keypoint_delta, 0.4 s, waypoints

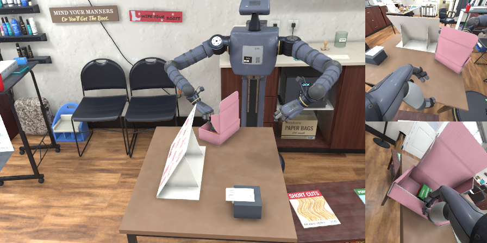R 91 972 1679, 10 99 -9, 76 -14 -63, 0, tips 16 47 122, 23 59 124, 6 60 123, -10 40 63, -21 39 56. L 449 844 1477, -16 83 54, 91 -9 41, 50, tips 15 -14 124, 24 -79 125, 6 -80 126, -10 -40 66, -21 -39 60. Base. Camera 1828, -3 49 87, 100 6 0

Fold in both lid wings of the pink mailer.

R529499505498501499494501494t503520490i498487495m499493497r500500496l500500497 L500500500495501499504500502t500500500i499501500r500500500l500500500 B500500501
